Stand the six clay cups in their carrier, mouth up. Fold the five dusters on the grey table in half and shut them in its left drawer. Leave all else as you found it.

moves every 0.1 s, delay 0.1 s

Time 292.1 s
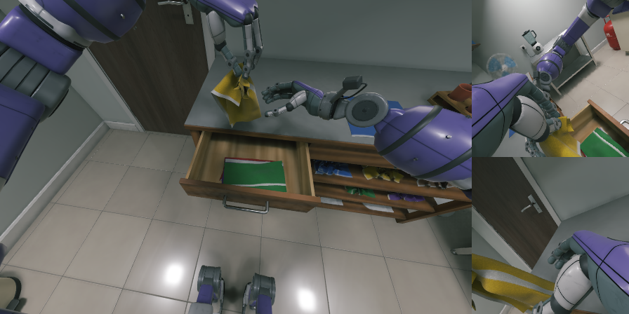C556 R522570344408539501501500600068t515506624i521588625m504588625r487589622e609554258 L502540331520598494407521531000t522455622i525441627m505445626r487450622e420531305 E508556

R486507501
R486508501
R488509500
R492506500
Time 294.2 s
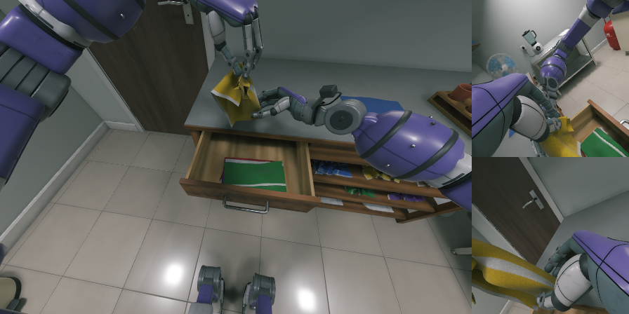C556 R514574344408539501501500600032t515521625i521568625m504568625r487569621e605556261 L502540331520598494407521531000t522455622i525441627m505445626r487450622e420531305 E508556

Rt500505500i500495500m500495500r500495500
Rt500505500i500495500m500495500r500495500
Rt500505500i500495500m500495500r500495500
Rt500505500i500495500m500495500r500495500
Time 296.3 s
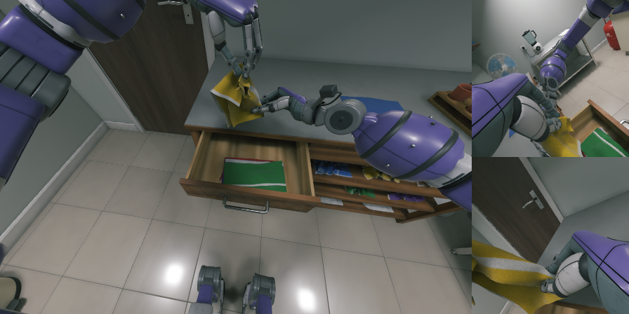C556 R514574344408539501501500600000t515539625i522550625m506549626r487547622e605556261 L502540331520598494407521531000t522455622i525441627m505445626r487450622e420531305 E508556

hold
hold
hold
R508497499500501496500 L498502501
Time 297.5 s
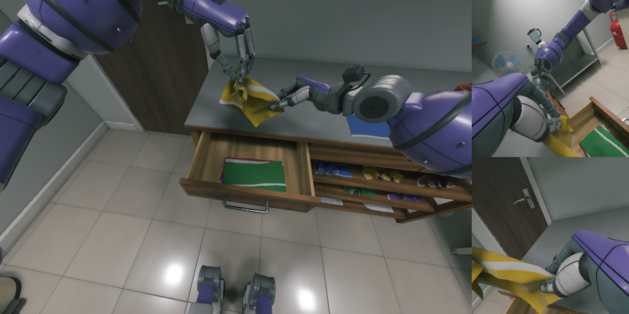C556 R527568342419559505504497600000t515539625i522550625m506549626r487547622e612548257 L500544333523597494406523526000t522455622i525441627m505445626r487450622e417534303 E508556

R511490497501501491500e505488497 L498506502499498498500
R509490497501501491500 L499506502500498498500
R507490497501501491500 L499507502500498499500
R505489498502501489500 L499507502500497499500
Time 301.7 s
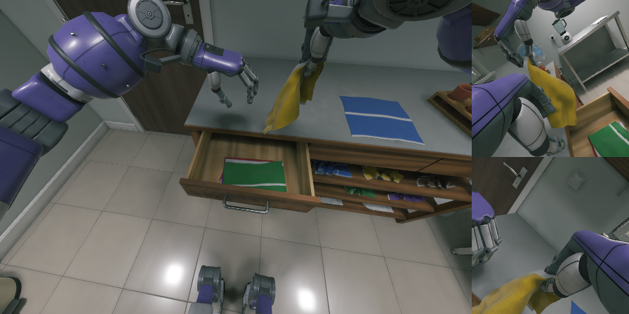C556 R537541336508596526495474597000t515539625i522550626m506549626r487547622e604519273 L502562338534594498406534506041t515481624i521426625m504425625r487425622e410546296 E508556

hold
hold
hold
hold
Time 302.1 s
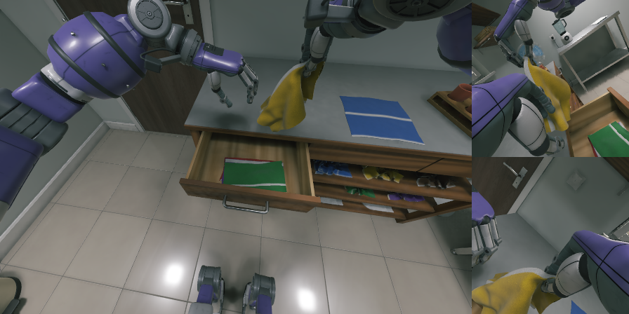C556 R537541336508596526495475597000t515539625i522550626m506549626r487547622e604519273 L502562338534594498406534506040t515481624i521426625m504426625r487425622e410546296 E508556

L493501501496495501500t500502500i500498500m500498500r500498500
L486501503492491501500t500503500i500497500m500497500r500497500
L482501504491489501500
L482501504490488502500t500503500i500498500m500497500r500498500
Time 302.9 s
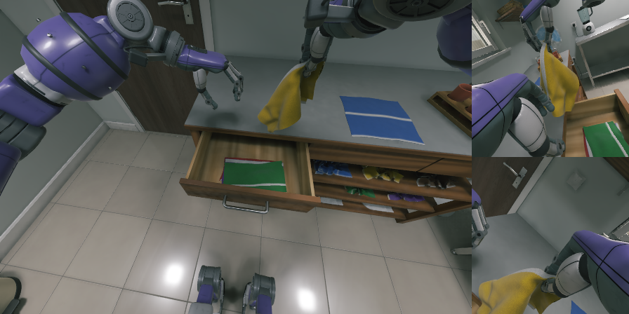C556 R537541336508596526495475597000t515539625i522550626m506549626r487547622e604519273 L492563339532594488407529478048t515485624i521422625m504421625r487421622e404544292 E508556

L497503501491489499500t500501500
L498503501491491496500t500501500m500499500
L498504501490491495500
L499504501490491495500t500501500i500499500m500499500r500499500
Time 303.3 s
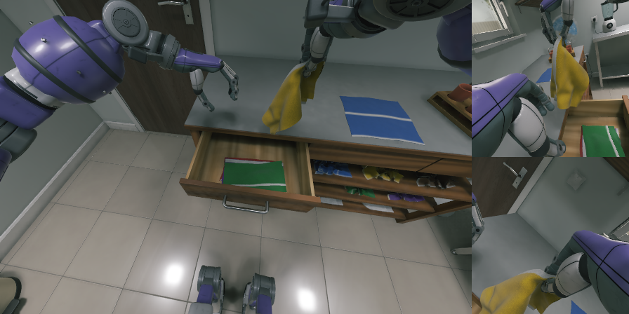C556 R537541336508596526495475597000t515539625i522550626m506549626r487547622e604519273 L491564339536591480412526460051t515486624i521420625m504420625r487420621e401544290 E508556

L500504501491491495500
L500505501491491495500t500501500i500499500m500499500
L499505501491491495500i500499500e494502494
L499506501491491494500t500501500m500499500r500499500e493501493
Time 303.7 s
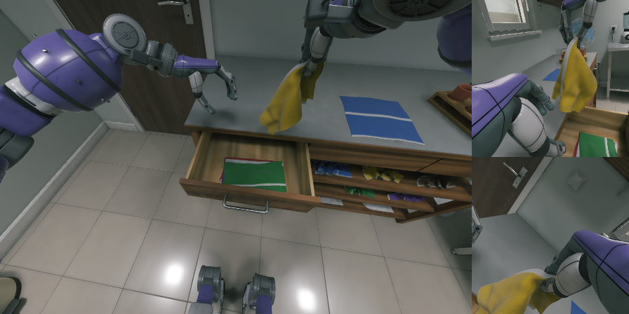C556 R537541336508596526495475597000t515539625i522550626m506549626r487547622e604519273 L491566340545585473420525445052t515487624i521420625m504419625r487419621e399546288 E508556

L500506501491491494500
L501507500491491495500t500501500i500499500m500499500
L501508500490491495500
L501507500491491495500t501502500i500499500m500499500r500499500
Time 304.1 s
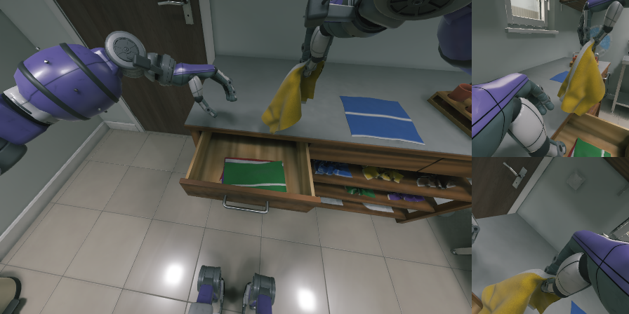C556 R537541336508596526495474597000t515539625i522550626m506549626r487547622e604519273 L491568340556577469430523432054t514488624i521419625m504418625r487418621e397547285 E508556

L502508500491490495500
L502508500491490495500t500501500i500499500m500499500r500499500
L503509500490491494500
L503509501491491494500t500501500i500499500m500499500r500499500
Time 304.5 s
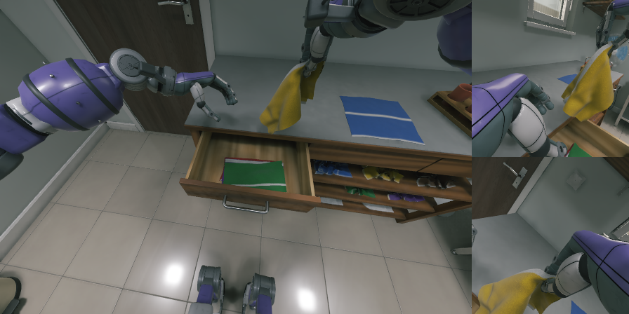C556 R537541336508596526495475597000t515539625i522550626m506549626r487547622e604519273 L492571340565568468442518420057t515489624i521418625m504418625r487417621e395548282 E508556

L504510500491491495500
L505510500491491495500i500499500m500499500
L506510499490491495500r501499500
L506510499491491495500t500501500i500499500m500499500
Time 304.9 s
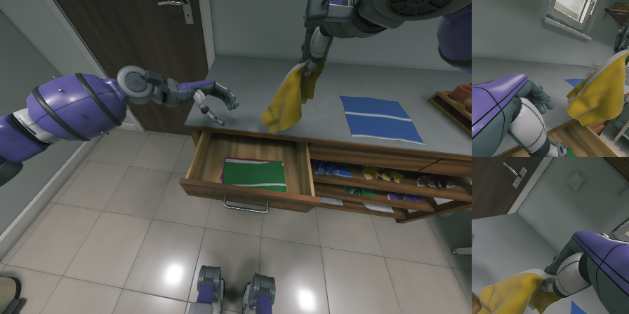C556 R537541336508596526495475597000t515539625i522550626m506549626r487547622e604519273 L494574340575558468454511412058t515490624i521417625m504417625r487416621e395550281 E508556

L507510499491491495500r500499500
L507510499491491495500
L505507500
L502503500498498499500
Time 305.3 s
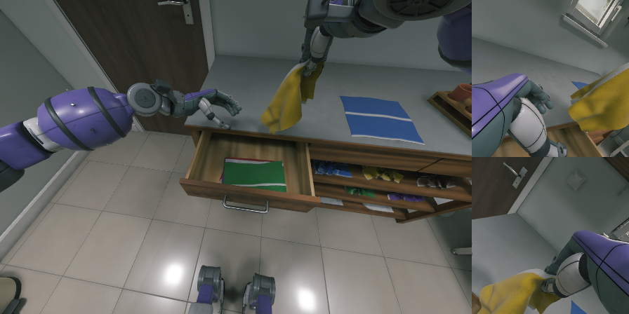C556 R537541336508596526495475597000t515539625i522550626m506549626r487547622e604519273 L498578340583548471467501406060t515490624i521416625m504416625r487415621e395552280 E508556

hold
hold
hold
hold
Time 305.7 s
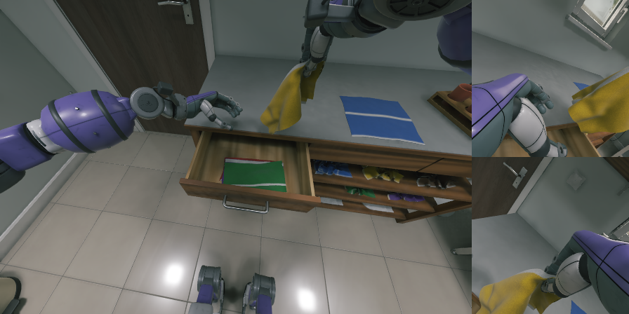C556 R537541336508596526495475597000t515539625i522550626m506549626r487547622e604519273 L498579340584547472468500405060t515491624i521416625m504416625r487415621e395552280 E508556

hold
hold
L503496505501501501500t500499500i500501500r500501500
L507493510501503502500t500497500i500503500m500503500r500503500
L510492513501503502500t500495500m500501500
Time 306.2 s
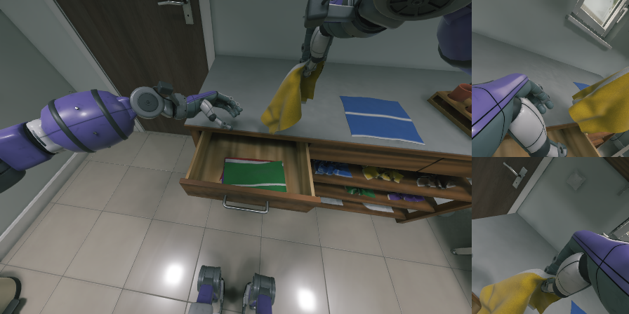C556 R537541336508596526495474597000t515539625i522550626m506549626r487547622e604519273 L498578340583548472468500405059t515490624i521416625m504416625r487416621e395552281 E508556

L510492513501503502500t501488500i500506500m500503500r500504500
L509492512501503503500t500499500i500501500m500500501
L509491512501503503500t500492500i500505500m500504500r500503500e512494515
L509491513501503503500t499502500i500501500m500502500e512493514
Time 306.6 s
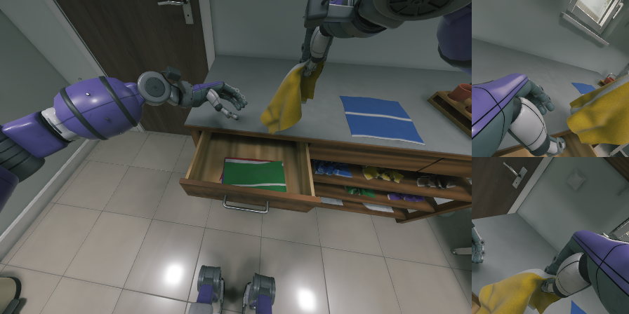C556 R537541336508596526495475597000t515539625i522550626m506549626r487547622e604519273 L502575345580551468463500407048t516482624i521421625m504418625r487420621e401552286 E508556

L509492513501503503500t500497500i500502500r500503500
L509491512502503502500t501490498i500506499m500503499
L509492512502503502500t500499500i500503500m500505500r500503500
L509492513501503503500i500499500m500501500
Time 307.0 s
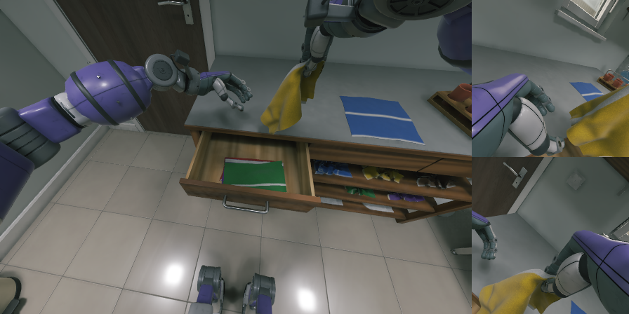C556 R537541336508596526495475597000t515539625i522550626m506549626r487547622e604519273 L506572350577554466459500409041t515479624i521425625m504421625r487423621e406550292 E508556

L509492512501503503500i500499501m500503501
L506495507m500502500
L502498502i500501500
hold
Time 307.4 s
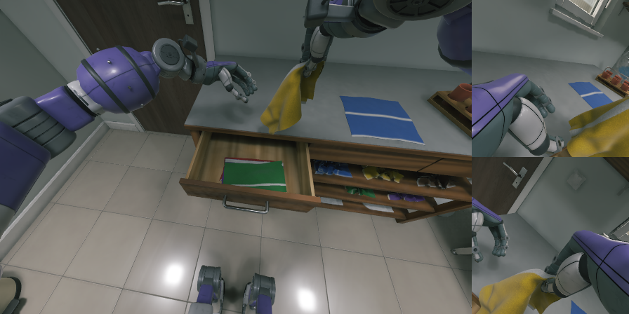C556 R537541336508596526495475597000t515539625i522550626m506549626r487547622e604519273 L509569355573557463455500411040t515480624i521425626m504425625r487425621e412548296 E508556

hold
hold
hold
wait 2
L502501502499503499500t500503500i500497500m500497500r500498500
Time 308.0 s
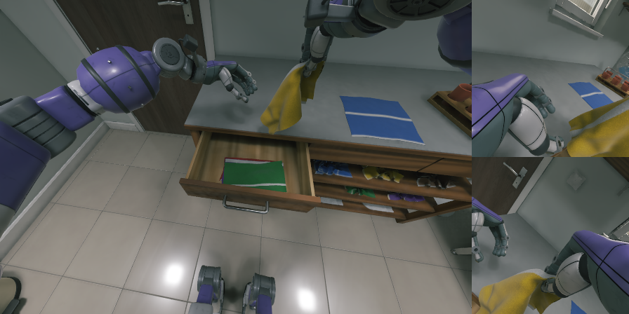C556 R537541336508596526495475597000t515539625i522550626m506549626r487547622e604519273 L509569355573557464456500410040t515481624i521426625m504426625r487425621e412548296 E508556

L504501504498505498500
L506501504498506498500t500505500i500495500m500495500r500495500
L507500503499506498500t500503500i500498500m500498500r500497500
L507500503499506498500t500506500i500495500m500495500r500494500
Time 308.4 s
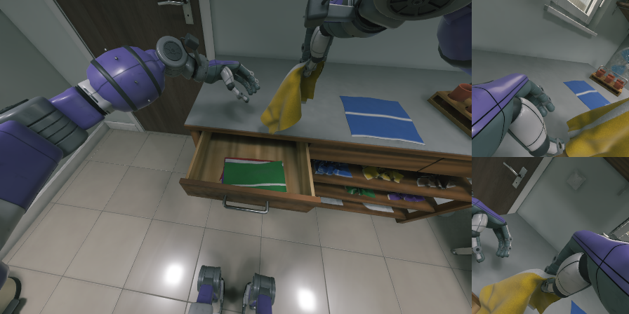C556 R537541336508596526495475597000t515539625i522550626m506549626r487547622e604519273 L511569356572555458450499414048t515484624i521422625m504421625r487421622e415550298 E508556

L506501502498506498500t500502500i500498500m500498500r500498500
L507501502498506498500t500506500i500494500m500494500r500494500
L507500502499506498500t500502500i500498500m500498500r500499500
L507500501499505498500t500507500i500493500m500493500r500494500
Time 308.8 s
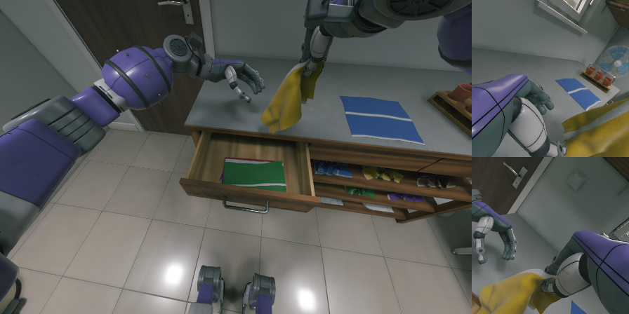C556 R537541336508596526495475597000t515539625i522550626m506549626r487547622e604519273 L514569357570552450442499418058t515489624i521417625m504417625r487416622e422551301 E508556

L507500500498505498500t500502500i500498500m500498500r500498500
L508501500498506498500t500507500i500494500m500494500r500493500
L508501501498506498500t500502500i500498500m500498500r500498500
L508501501499506498500t500507500i500493500m500493500r500493500
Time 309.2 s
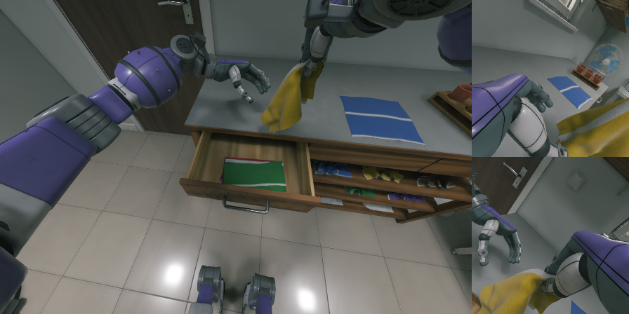C556 R537541336508596526495474597000t515539625i522550626m506549626r487547622e604519273 L517569356567548443435499424069t515495624i521411626m504411625r487410622e428552303 E508556

L508500500499506498500t500502500i500498500m500497500r500498500
L508500499498506498500t500507500i500493500m500493500r500493500
L508500499498505498500
L508501498499503498500
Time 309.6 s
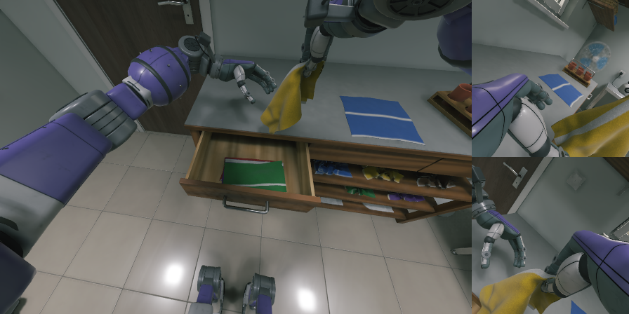C556 R537541336508596526495475597000t515539625i522550626m506549626r487547622e604519273 L520569356563545436429499430081t515501624i521405626m504405625r487404622e436551305 E508556

L508502497m500499500
L508504495
L509505493
L509506491
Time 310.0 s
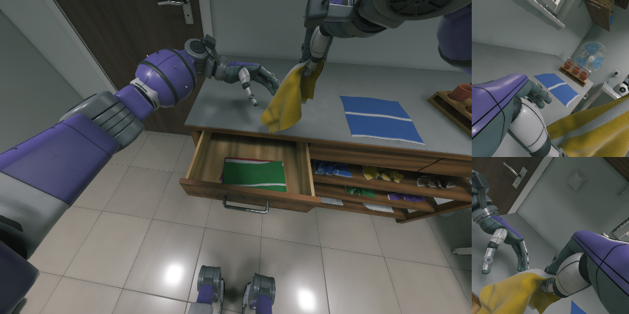C556 R537541336508596526495475597000t515539625i522550626m506549626r487547622e604519273 L523570354562544435428500431086t515504624i521403626m504403625r487402622e439552305 E508556

L509507490
L509508489e495504498
L509508488
L509508488
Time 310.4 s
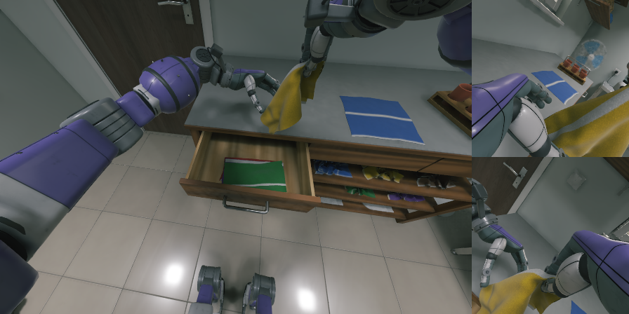C556 R537541336508596526495475597000t515539625i522550626m506549626r487547622e604519273 L527573350562544435428500431086t515504624i521403626m504403625r487402622e438555304 E508556

L508509488
L505505492
hold
hold
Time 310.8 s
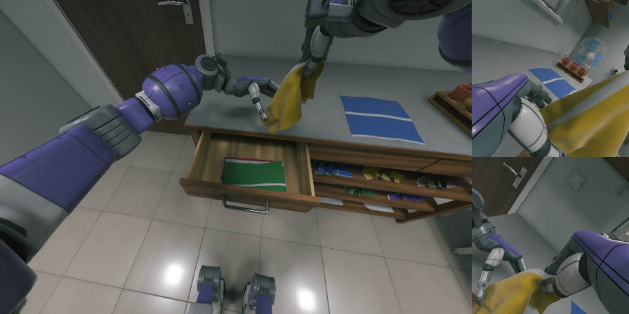C556 R537541336508596526495475597000t515539625i522550626m506549626r487547622e604519273 L530575346562544435428500431086t515504624i521403626m504403625r487402622e436557303 E508556

hold
L498499502t500495500i500504500m500505500r500505500
L497498504
L498498503t500496500i500504500m500505500r500505500
Lt500496500i500504500m500505500r500505500
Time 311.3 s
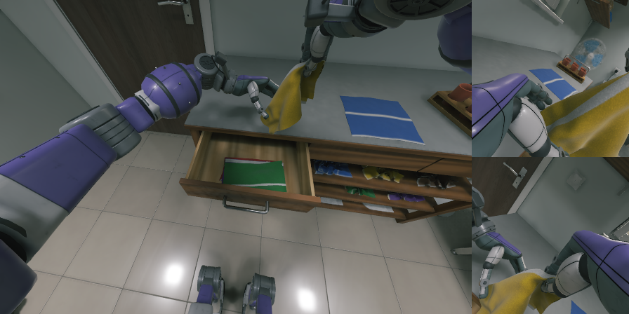C556 R537541336508596526495475597000t515539625i522550626m506549626r487547622e604519273 L529575347562544435428500431077t515499624i521407626m504407625r487407622e436557303 E508556

Lt500496500i500504500m500505500r500505500
Lt500496500i500504500m500505500r500505500
Lt500496500i500504500m500505500r500505500
Lt500496500i500504500m500505500r500505500
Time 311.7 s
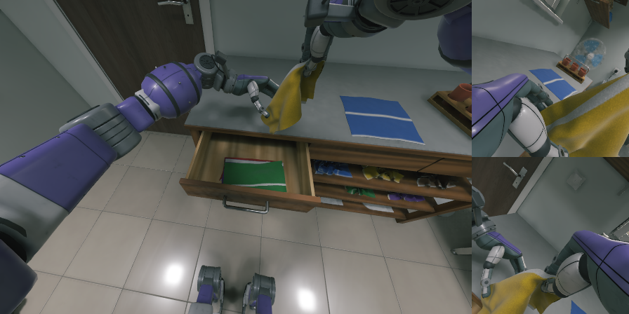C556 R537541336508596526495475597000t515539625i522550626m506549626r487547622e604519273 L529575347562544435428500431067t515495624i521411626m504413625r487413622e436557303 E508556

Lt500496500i500504500m500505500r500505500
Lt500496500i500504500m500505500r500505500
Lt500496500i500505500m500505500r500505500
Lt500496500i500505500m500505500r500505500
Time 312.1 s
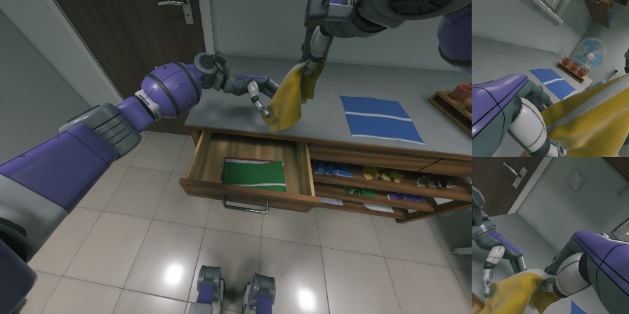C556 R537541336508596526495475597000t515539625i522550626m506549626r487547622e604519273 L529575347562544435428500431057t515490624i521417626m504420625r487419622e436557303 E508556

Lt500496500i500505500m500505500r500505500
Lt500496500i500505500m500505500r500505500
Lt500496500i500505500m500505500r500505500
Lt500496500i500505500m500505500r500505500
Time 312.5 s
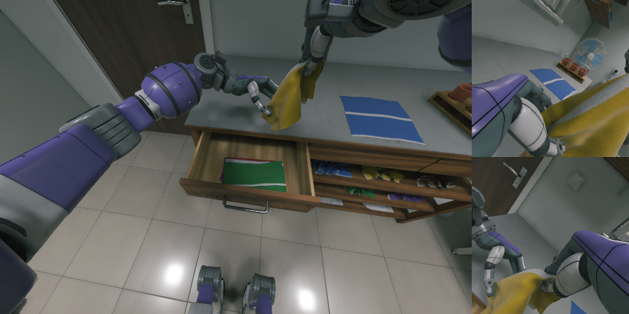C556 R537541336508596526495475597000t515539625i522550626m506549626r487547622e604519273 L529575347562544435428500431046t515485624i521423626m504426625r487426622e436557303 E508556

Lt500495500i500506500m500505500r500505500
Lt500495500i500506500m500505500r500505500
Lt500495500i500506500m500505500r500505500
Lt500495500i500506500m500505500r500505500
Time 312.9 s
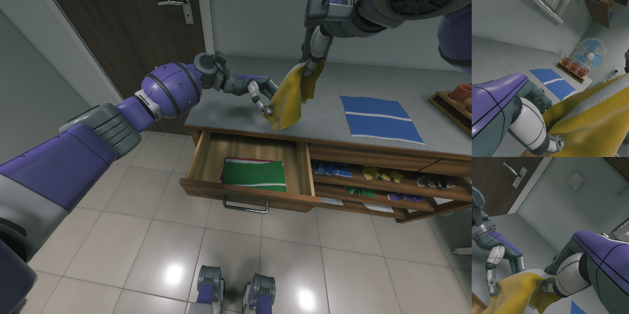C556 R537541336508596526495475597000t515539625i522550626m506549626r487547622e604519273 L529575347562544435428500431033t515480625i521430626m504433625r487432622e436557303 E508556

Lt500495500i500506500m500505500r500505500
Lt500495500i500506500m500505500r500505500
Lt500495500i500506500m500505500r500505500
Lt500494500i500506500m500505500r500505500
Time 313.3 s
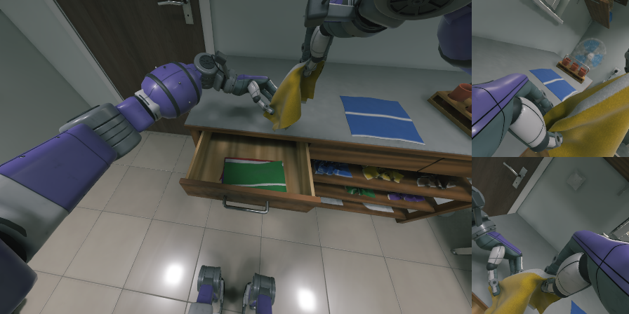C556 R537541336508596526495475597000t515539625i522550626m506549626r487547622e604519273 L529575347562544435428500431020t515474625i521438626m504439625r487438622e436557303 E508556

Lt500494500i500506500m500505500r500506500
Lt500494500i500507500m500506500r500506500
Lt500494500i500507500m500506500r500506500
Lt500494500i500507499m500506500r500506500
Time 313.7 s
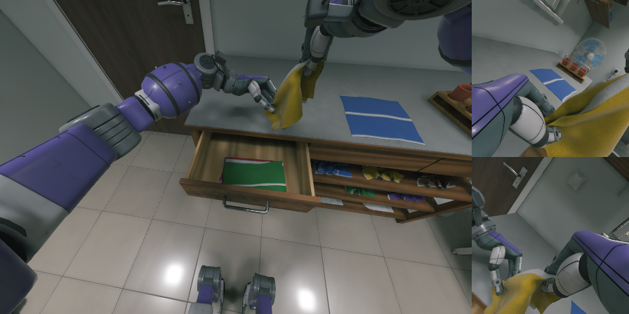C556 R537541336508596526495475597000t515539625i522550626m506549626r487547622e604519273 L529575347562544435428500431007t515467625i521445626m504446626r487446622e436557303 E508556

Lt500494499i500507498m500506499r500506500
Lt500493499m500505499
Lt500495499i499503499m500502499r500503499
Lt501484495i498509497m500504498
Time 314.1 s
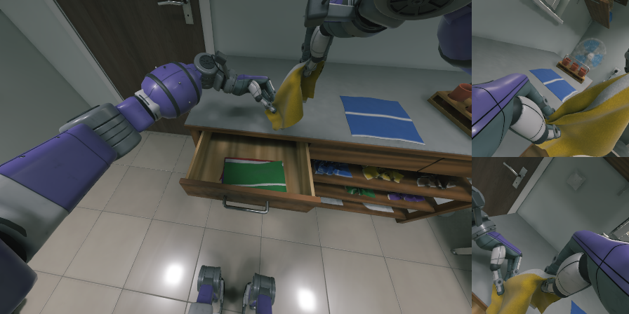C556 R537541336508596526495475597000t515539625i522550626m506549626r487547622e604519273 L529575347562544435428500431000t515465625i522449626m504450626r487452622e436557303 E508556

Lt503472489i498516493m501508496
Lt504464483i498522490m501511494
Lt505465483
hold
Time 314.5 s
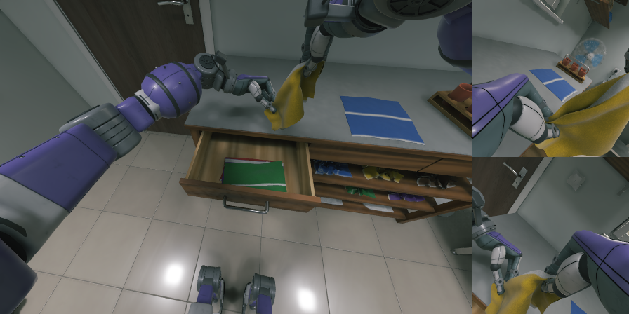C556 R537541336508596526495475597000t515539625i522550626m506549626r487547622e604519273 L529575347562544435428500431000t514464625i518449626m502451626r487453621e436557303 E508556

Li499522490
Lt505465483
hold
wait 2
R503504498 L493500499503498503500
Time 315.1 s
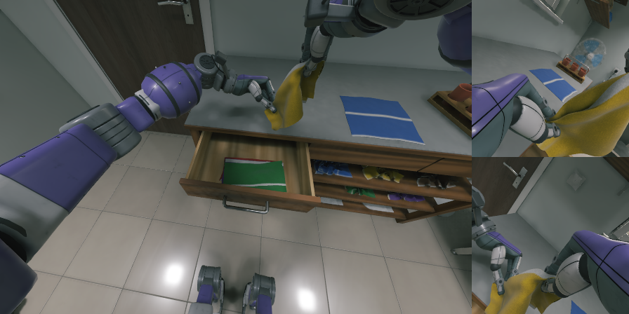C556 R537541336508596526495475597000t515539625i522550626m506549626r487547622e604519273 L529575347562544435428500431000t515463625i522450626m502451625r487453621e436557303 E508556

R505507497499501501500 L487500496505496507500
R505509496498502502500 L485500495506494508500
R505509496498502502500 L486500495506494508500
R505509497498502502500 L486500495506494508500
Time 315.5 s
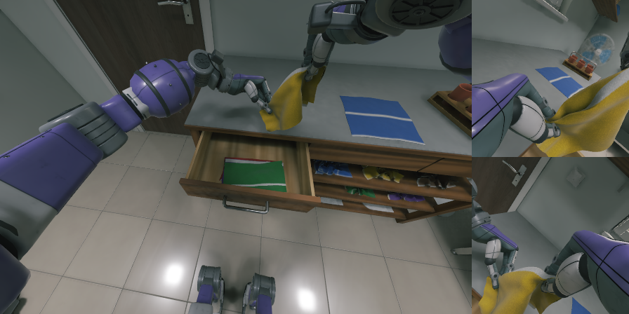C556 R539543335507597525497476597000t515539625i522550626m506549626r487547622e605520272 L525575346562552441432499427000t515463625i522450626m502451625r487453621e429555302 E508556

R505509497498502502500 L486500495506494508500
R504509496498502502500 L486500495506494507500
R504509496 L487500495506494507500
R504509496499502501500 L488499494506494508500
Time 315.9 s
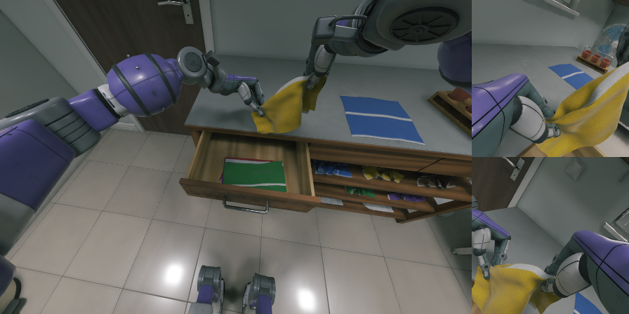C556 R541547333504598522500478598000t515539625i522550626m506549626r487547622e607522270 L519576344560564452439498421000t515463625i522450626m502451625r487453621e419550299 E508556

R504510496498502502500 L488499494506494508500
R503510496498502502500 L488499494506494508500e484482496
R502510496498502502500 L489499494506495508500
R501509496498502501500e502501498 L489499494506495508500
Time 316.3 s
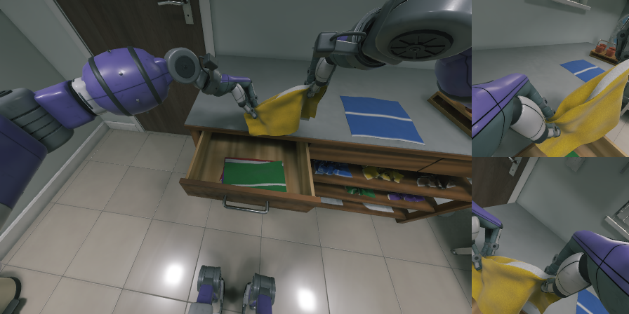C556 R542551332503598520503480598000t515539625i522550626m506549626r487547622e608525268 L514576342556574463446499416000t515463625i522450626m502451625r487453621e411544297 E508556

R500509496498502501500e501501499 L490499493505494508500
R500509496498502501500e501502499 L490499493505494509500
R500510496498501501500e500502499 L491499493504494510500m503510495
R500510497498501500500 L491499493504494510500
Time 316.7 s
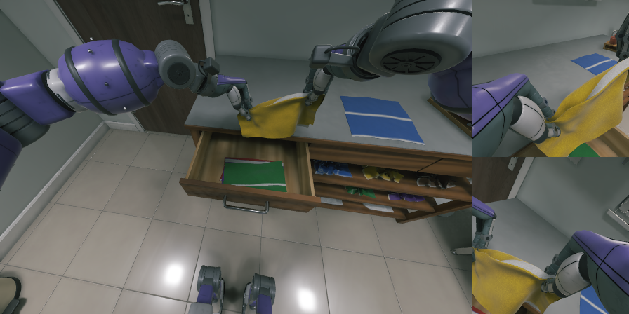C556 R542555330501599517506483598000t515539625i522550626m506549626r487547622e609526268 L509576340550583474454500411000t515463625i522450626m502451625r487453621e407539296 E508556

R499510496498502500500 L491498493504494510500
R499510496497502500500 L491498493503494510500
R499510496497501501500 L492498493503494510500
R499510496498501501500 L492498493504495510500
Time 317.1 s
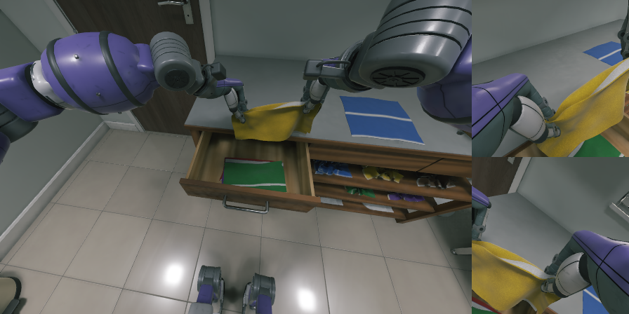C556 R542560328501599513509487599000t515539625i522550626m506549626r487547622e609527268 L505576337539590483462499408000t515463625i522450626m502452626r487453621e406536296 E508556

R499510495498502500500 L492498492504495510500
R499511495497502500500 L492497492504494510500
R498510495 L493497492504494510500
R498510495498501500500 L493497492504494510500
